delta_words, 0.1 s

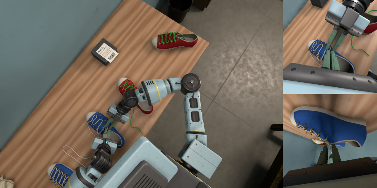R -167 1062 23, -59 48 -65, 81 32 -50, 14. L -171 1031 -9, -4 79 61, 92 27 -29, 3. Base. Camera 1175, 1 98 19, 100 -1 0

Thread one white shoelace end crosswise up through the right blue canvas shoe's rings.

R left 1 down 1 near 2 cw 1 L right 0 close 3 B500500500
